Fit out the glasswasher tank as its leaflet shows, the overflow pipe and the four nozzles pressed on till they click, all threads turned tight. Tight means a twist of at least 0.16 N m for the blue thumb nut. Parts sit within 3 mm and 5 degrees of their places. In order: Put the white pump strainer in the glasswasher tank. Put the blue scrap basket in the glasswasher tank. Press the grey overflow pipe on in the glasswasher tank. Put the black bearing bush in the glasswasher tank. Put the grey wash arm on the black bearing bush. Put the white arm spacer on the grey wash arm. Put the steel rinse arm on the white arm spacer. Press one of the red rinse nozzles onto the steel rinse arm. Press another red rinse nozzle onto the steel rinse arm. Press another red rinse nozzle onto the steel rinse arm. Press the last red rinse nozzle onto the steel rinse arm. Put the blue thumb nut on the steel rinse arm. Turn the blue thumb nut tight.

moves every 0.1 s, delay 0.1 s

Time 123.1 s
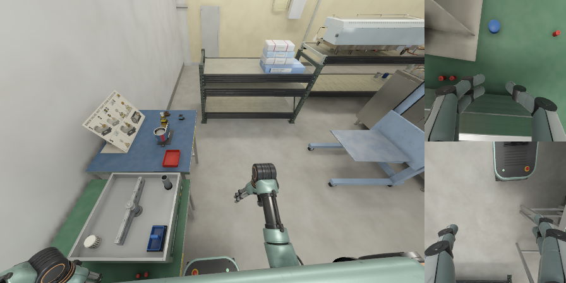C548 R544680318500600500400500494126t500425646i512574647m488574647e548636240 L375697240498598481400496492036t500527646i512474647m488474647e363576206

L461523474504495499500
L460520472504494499500
L461516469504494500500
L461513467504495500500
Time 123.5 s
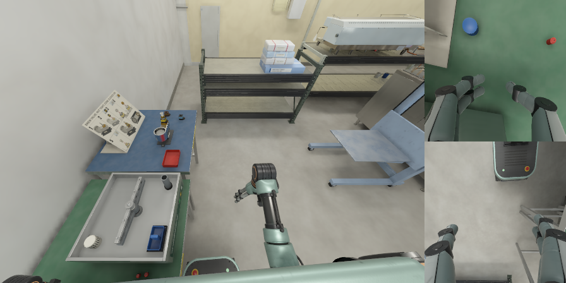C548 R544680318500600500400500494126t500425646i512574647m488574647e548636240 L360706230502599485401499484036t500527646i512474647m488474647e365579201

L461510464504495501500
L462508463505494502500
L463506461505494502500
L467504464505494502500
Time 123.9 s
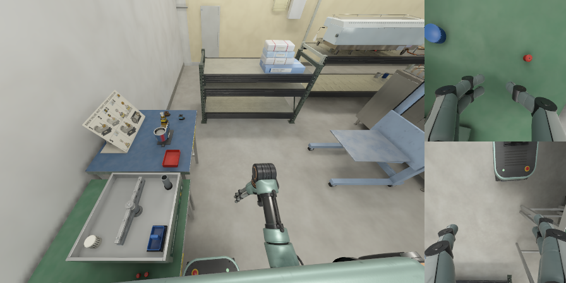C548 R545680318500600500400500494126t500425646i512574647m488574647e548636240 L340712213502600492403500474036t500527646i512474647m488474647e370584195

L473502470504495502500
L480501476504496502500
L487500484503497501500
L494500491
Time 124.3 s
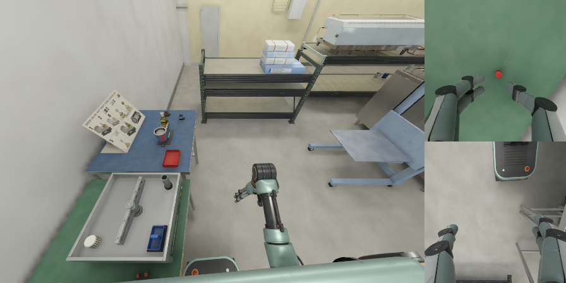C548 R545680318500600500400500494126t500425646i512574647m488574647e548636241 L329713201500600499406500467036t500527646i512474647m488474647e374590194

hold
hold
hold
hold
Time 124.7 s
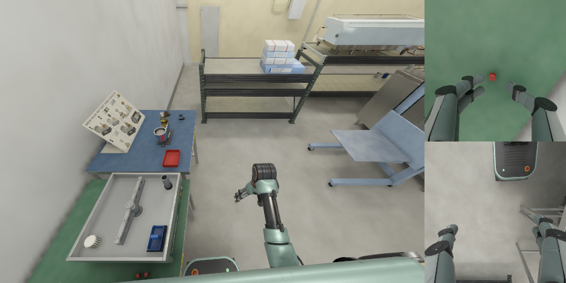C548 R545680318500600500400500494126t500425646i512574647m488574647e548636241 L328713200500600499406500467036t500527646i512474647m488474647e374590194

hold
hold
L501498501
hold
hold
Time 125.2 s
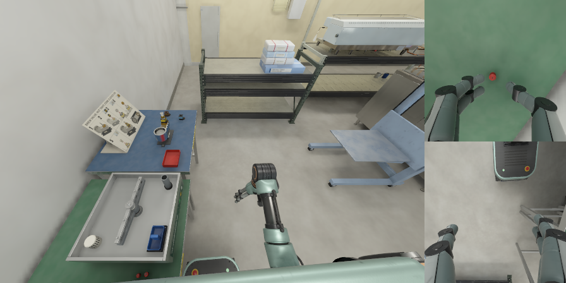C548 R545680318500600500400500494126t500425646i512574647m488574647e548636241 L328713200500600499406500467036t500527646i512474647m488474647e374590194

hold
L500506500t500498500i500502500m500502500
L501514501t500490497i500508498m500507498
L502519501t500497499i500502499m500502499
L501519501t500490497i500508498m500508498
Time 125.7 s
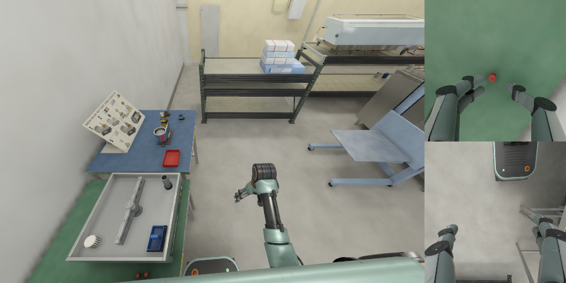C548 R545680318500600500400500494126t500425646i512574647m488574647e548636241 L328717201500600499406500467027t500522644i512478646m488477646e377598197

L501515500t500502501i500499501m500500501
L501508500t500497500i500503500m500502500
L501503499t500505502i500498501m500498501
hold
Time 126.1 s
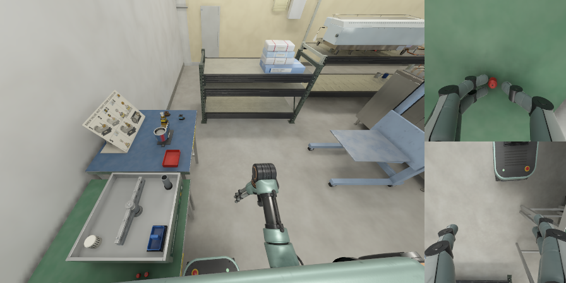C548 R545680318500600500400500494126t500425646i512574647m488574647e548636240 L328723201500600499406500467023t500520644i512480646m488480646e380604201

L501499499
Lm500499501
Lt500496500i500503500m500503500
Li500504500m500504500
Lt500495500i500504500m500505500
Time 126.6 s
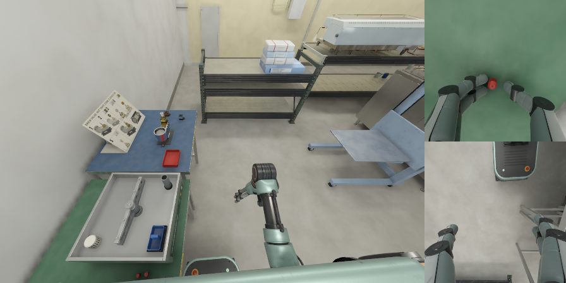C548 R545680318500600500400500494126t500425646i512574647m488574647e548636241 L328724201500600499406500467027t500523645i512479646m488479646e380605201

Lt500495500i500504500m500504500
Lt500496500i500504500m500504500
Lt500495500i500504500m500504500
Lt500495500i500504500m500504500
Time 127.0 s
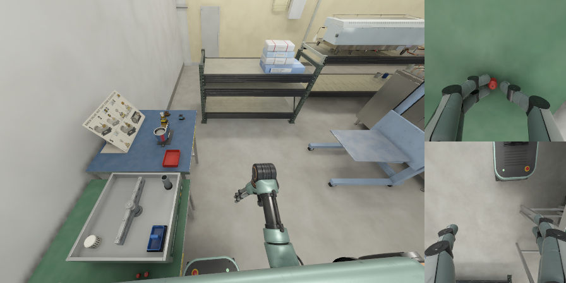C548 R545680318500600500400500494126t500425646i512574647m488574647e548636241 L328724201500600499406500467014t500516645i512485646m488484646e380604201

Li500504500m500504500
Lt500497500i500504500m500504500
Lt500498499i500502499m500501499
Lt500494497i500503498m500503498
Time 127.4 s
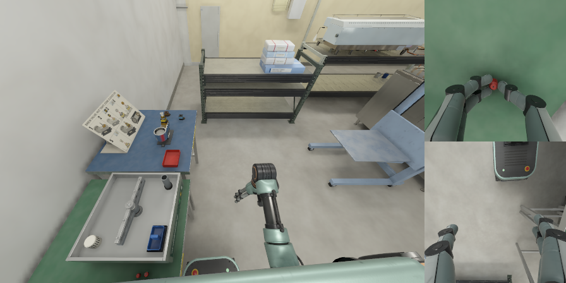C548 R545680318500600500400500494126t500425646i512574647m488574647e548636241 L328723201500600499406500467008t500513646i512488647m488488647e380604201

Lt500493497i500504498m500504498
Lt500493497i500505498m500505498
hold
hold
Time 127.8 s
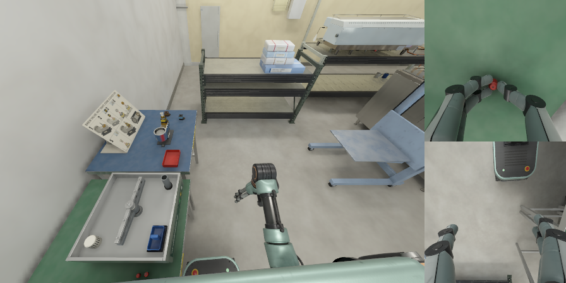C548 R545680318500600500400500494126t500425646i512574647m488574647e548636241 L328724201500600499406500467006t500511645i512488646m488488646e380604201

hold
L502489502499498501500t500489495i500509497m500509497
L505481505498495501500t500482491i500515494m500514494
L512481512496493501500t500481491i500516494m500515494
L519486520495490501500t500482491i500515494
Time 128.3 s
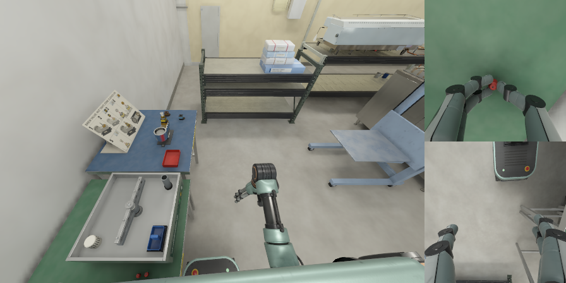C548 R545680318500600500400500494126t500425646i512574647m488574647e548636241 L329719202499600496407498462004t500510644i512489646m488489646e376595195

L524487525495489502500t500483491i500513494m500513494
L527487527495489502500t500485492i500513494m500513495
L528486529495489502500i500512495m500512495
L531485530495489502500t500486493
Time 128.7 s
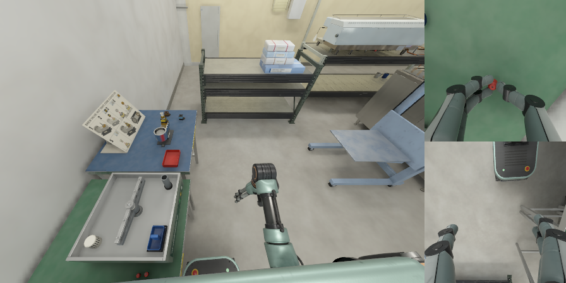C548 R545680318500600500400500494126t500425646i512574647m488574647e548636241 L338714212497599489413492451004t500510644i512489646m488489646e371586195

L535483531494488503500
L537480531494488504500i500511495m500511495
L537478529495488505500
L538475529496488506500
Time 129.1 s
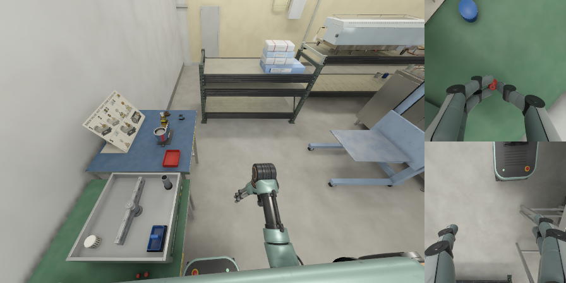C548 R545680318500600500400500494126t500425646i512574647m488574647e548636240 L355706226494598479425482437004t500510644i512489646m488489646e365578202

L537472527496489506500
L537469525496489506500
L535468524497489506500
L532467526499489505500
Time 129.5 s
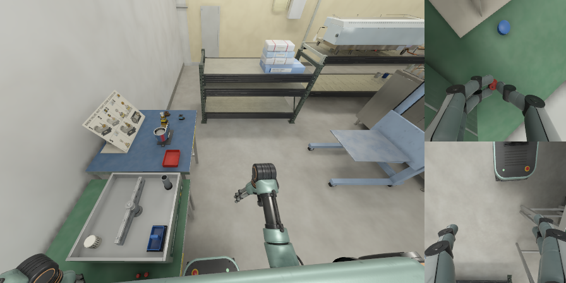C548 R545680318500600500400500494126t500425646i512574647m488574647e548636240 L368695237489596473436473428004t500510644i512489646m488489646e361574209

L529466530500489505500
L524467534501488504500
L519470538504488503500
L515471540506488502500
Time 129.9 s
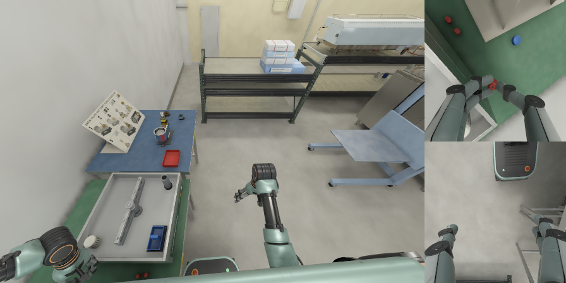C548 R544680318500600500400500494126t500425646i512574647m488574647e548636240 L381681250487595471451468419004t500510644i512489646m488489646e359570218

L513473542507488500500
L512476543508487499500
L514479543509486498500
L517485543510486498500
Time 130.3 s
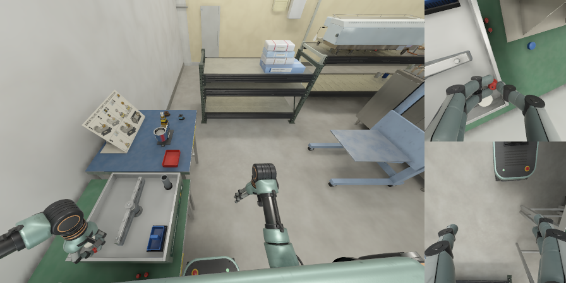C548 R544680318500600500400500494126t500425646i512574647m488574647e548636240 L387668271491598480470478407004t500510644i512489646m488489646e361580218

L520493540511486497500
L521501534510486497500
L520506527509488498500
L517508520507490499500
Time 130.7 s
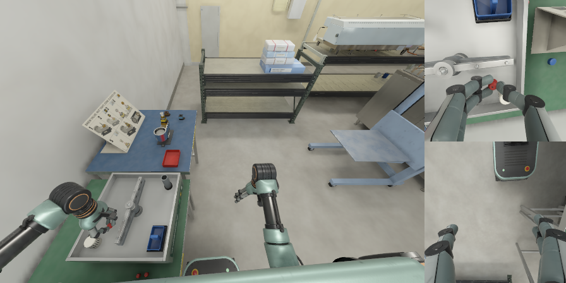C548 R545680318500600500400500494126t500425646i512574647m488574647e548636240 L395666288499600493490493401004t500510644i512489646m488489646e374605217

L512507513505493499500
L508504507503496499500
L504501502502498500500
hold
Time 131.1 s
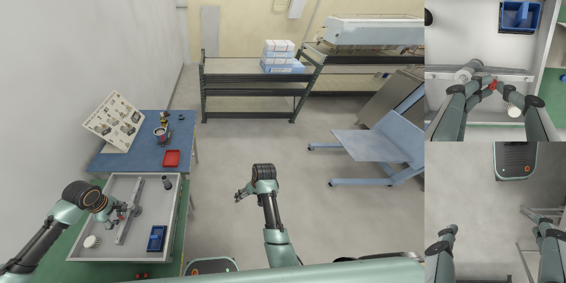C548 R544680318500600500400500494126t500425646i512574647m488574647e547636240 L400669294501600499500499400004t500510644i512489646m488489646e380612217

hold
hold
hold
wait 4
L500499498
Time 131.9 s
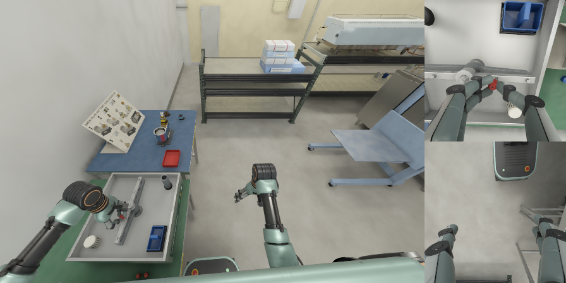C548 R544680318500600500400500494126t500425646i512574647m488574647e548636240 L400669294501600500500500400004t500510644i512489646m488489646e380612217

hold
hold
L501500499
L502502498502500501500
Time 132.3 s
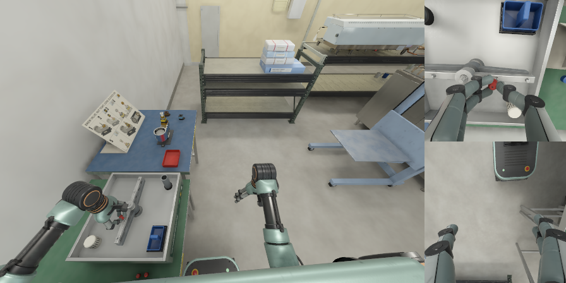C548 R544680318500600500400500494126t500425646i512574647m488574647e548636240 L400669293501600500500500400004t500510644i512489646m488489646e380611217

L502505497504500501500
L502505497
L501503498
L501502498
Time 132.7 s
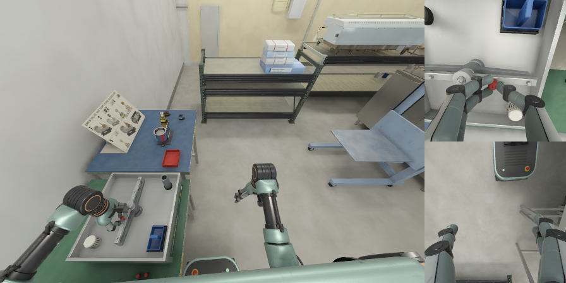C548 R544680318500600500400500494126t500425646i512574647m488574647e548636240 L400672293500600503500503400004t500510644i512489646m488489646e380611214

L501502498
L501501497
L501500496
L501500496
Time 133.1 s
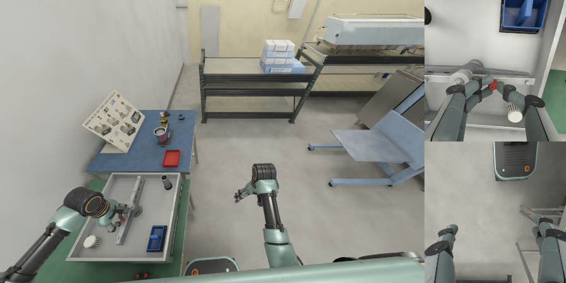C548 R544680318500600500400500494126t500425646i512574647m488574647e548636240 L400672292500600503500503400004t500510644i512489646m488489646e380611213

L500500496
L500501497
L501503497
L501505498
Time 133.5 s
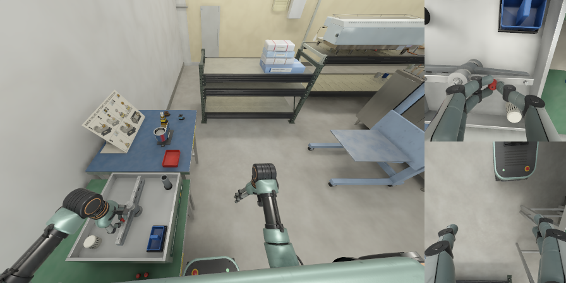C548 R544680318500600500400500494126t500425646i512574647m488574647e548636240 L400673291500600504500504400004t500509644i512489646m488489645e379610213

L501508498t500485492i500513495m500512495
L500510498
L500512498t500484492m500513495
L500511498t500483492i500514494m500514495
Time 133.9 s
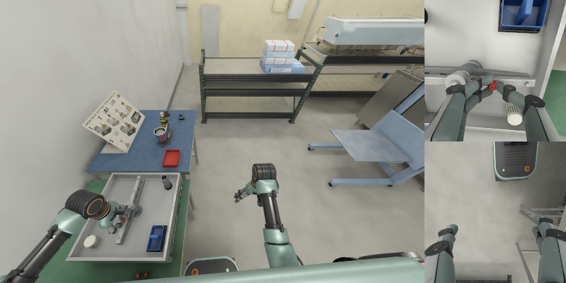C548 R544680318500600500400500494126t500425646i512574647m488574647e547636241 L400675292500600504500504400003t500509644i512489646m488489645e381612213

L500510498t500483491
Lt500482491i500514494m500515495
L499508498i500514494
L499503498t500482490i500515494m500515494
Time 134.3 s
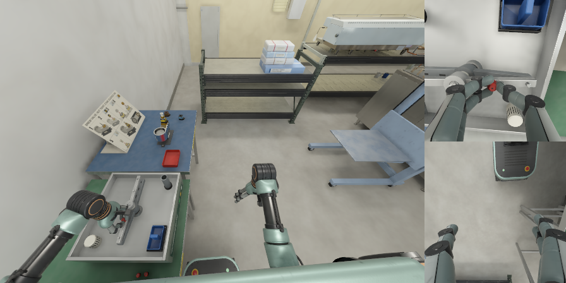C548 R544680319500600500400500494126t500425646i512574647m488574647e547636241 L400676292499600504499504400002t500509644i512490645m488489645e382613213

L500498498
L500494499t500482491i500514494m500515494
L500492499
L501494499
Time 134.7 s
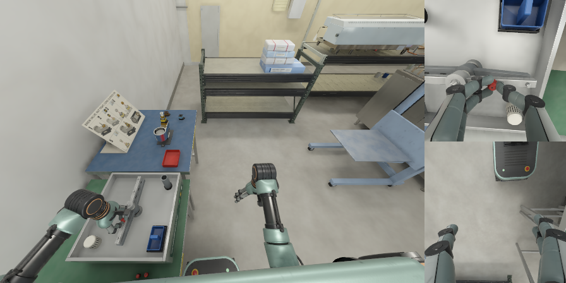C548 R545680318500600500400500494126t500425646i512574647m488574647e548636240 L400673291500600503500503400003t500509644i512489645m488489646e381611212

hold
L501498499t500484491i500514494m500515494
Lt500485492m500514494
Li500513494
Li500513495
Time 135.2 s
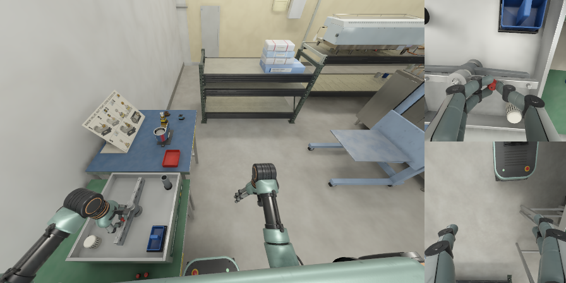C548 R544680318500600500400500494126t500425646i512574647m488574647e548636240 L400673292500600503500503400003t500508644i512489646m488488646e380611213

Lt500486493m500513495
L501500499t500492496i500507497m500508497
Lt500505500i500497499m500497499
L500500499t500513502i500490501m500491501
Lt500514502i500489501m500490501
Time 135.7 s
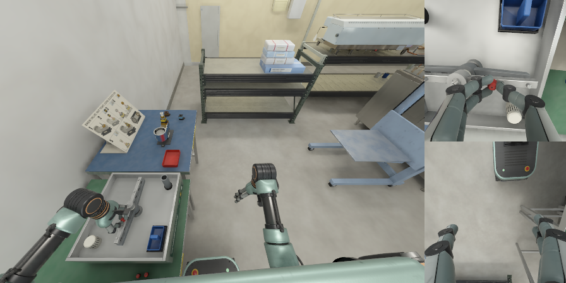C548 R544680318500600500400500494126t500425646i512574647m488574647e548636240 L400673292500600503500503400007t500511644i512487646m488487646e380611213

Lt500512501i500490501m500490501
Lt500505500i500496500m500495500
Lm500499500
hold
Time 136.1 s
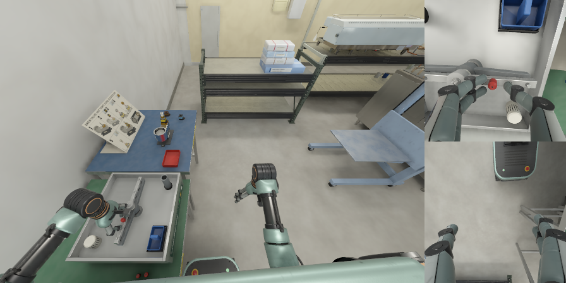C548 R544680318500600500400500494126t500425646i512574647m488574647e548636240 L400673292500600503500503400029t500524645i512477646m488477647e380611213

hold
L501487499t500501500m500499500
L500476499500501500500m500499500
L496478498499507500500
L493484497499513500500
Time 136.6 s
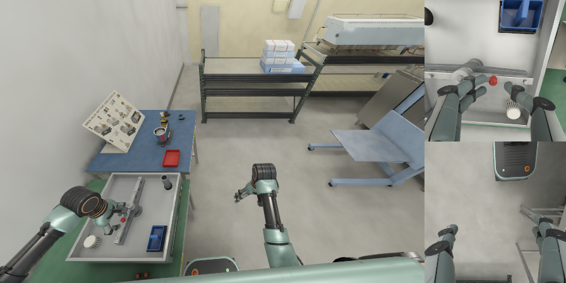C548 R544680318500600500400500494126t500425646i512574647m488574647e547636240 L399667292500600503498503400030t500524645i512478646m488477647e373603215

L491488497499516500500
L490489497499516500500
L491490498499515500500
L493491498498512500500
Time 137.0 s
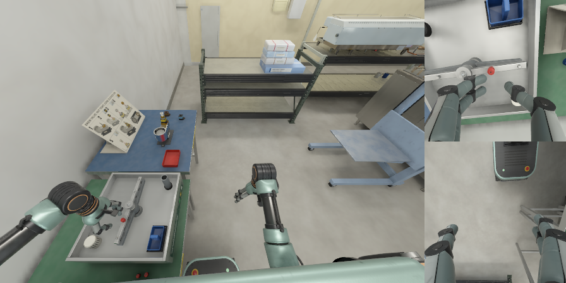C548 R544680318500600500400500494126t500425646i512574647m488574647e548636240 L396663291500600502478501403030t500524645i512478646m488477647e365591218

L494493498499509500500
L497495499499506500500
L499496499499504500500
Li500499500
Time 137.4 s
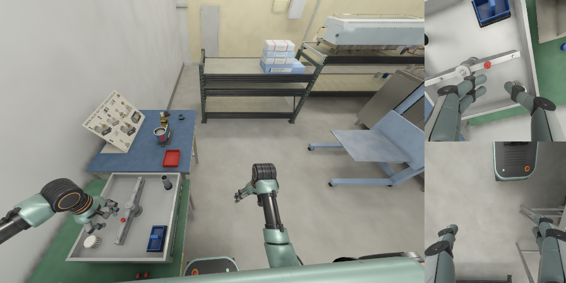C548 R544680318500600500400500494126t500425646i512574647m488574647e548636240 L393660290500600499463499407030t500524645i512478646m488477647e361581221

hold
hold
B501497504
B503488515
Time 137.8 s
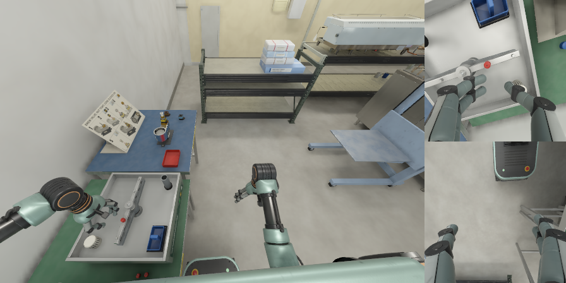C548 R545680318500600500400500494126t500425646i512574647m488574647e548636240 L393660291500600499462499407031t500524645i512477646m488477647e361581221

L502499499 B507475531
B510463546
B513454557
B516448565
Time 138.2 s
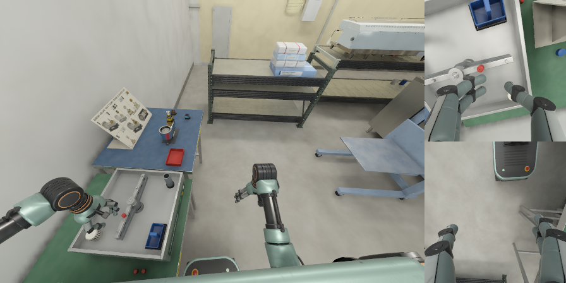C548 R546680318501600500400501494126t500425646i512574647m488574647e553636243 L394660291500600499462499407031t500524645i512477646m488477647e366581219

R502500500 B517445568
B517445569
B515450563
B513458554
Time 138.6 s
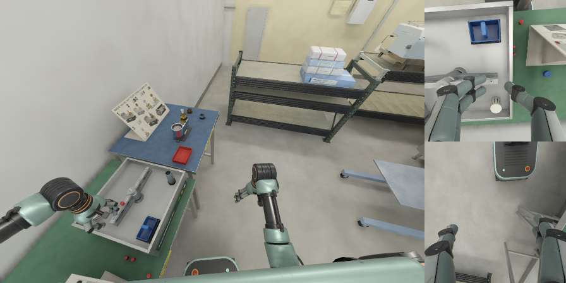C548 R544680318500600500400500494126t500425646i512574647m488574647e548636242 L392660291500600499462499407031t500524645i512477646m488477647e362581219

B509468542
B505480526
hold
hold
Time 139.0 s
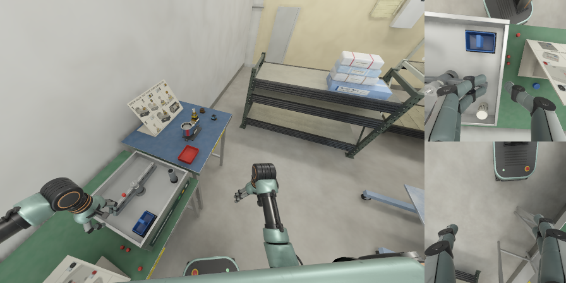C548 R543680318500600499400500494126t500425646i512574647m488574647e546636240 L392660290500600499462499407031t500524645i512477646m488477647e359580221

hold
hold
hold
hold
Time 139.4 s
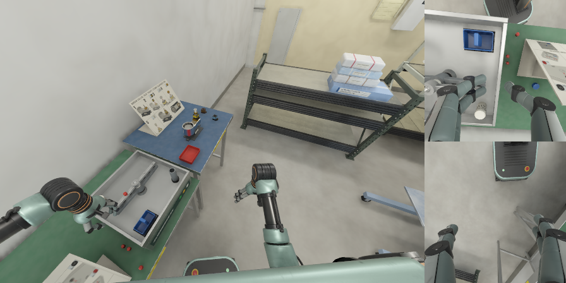C548 R545680318501600500400500494126t500425646i512574647m488574647e549636240 L393661291500600499462499407031t500524645i512477646m488477647e362581222

L500500499500505500500
L493503499500510500500
L488505498499514500500
L486505498499516499500
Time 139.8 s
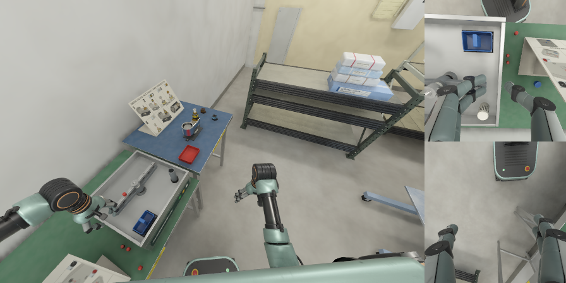C548 R544680318500600500400500494126t500425646i512574647m488574647e547636240 L390661290500600499453499412031t500524645i512477646m488477647e360579222

L485506498499518499500
L486506498499518500500
L487506498500518500500
L486506498500518500500
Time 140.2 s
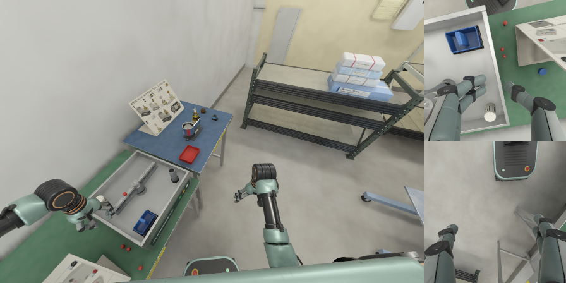C548 R544680318500600500400500494126t500425646i512574647m488574647e548636240 L384665290501600497432498427031t500524645i512477646m488477647e359574223

L486506497500518499500
L487506497500518499500
L486506497499518500500
L487507496499518500500
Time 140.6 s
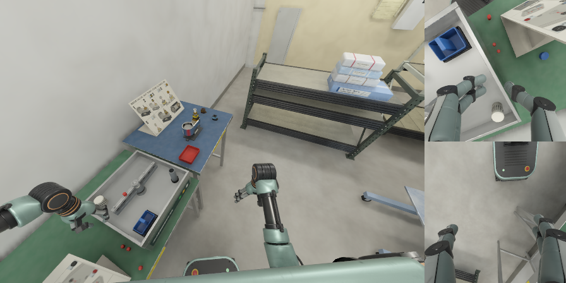C548 R544680318500600500400500494126t500425646i512574647m488574647e548636240 L378667289501600497416499445031t500524645i512477646m488477647e358572224

L488508496500518500500
L488509495501519500500
L488509495501518499500
L488510495500518499500
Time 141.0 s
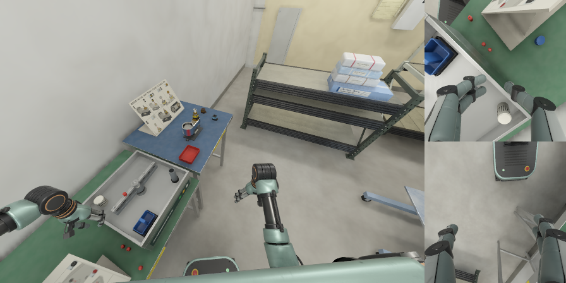C548 R544680318500600500400500494126t500425646i512574647m488574647e548636240 L372672288500600496403499474031t500524645i512477646m488477647e359574222

L490511496500518500500
L491512495501518500500
L493513495501518500500
L494516495502518500500
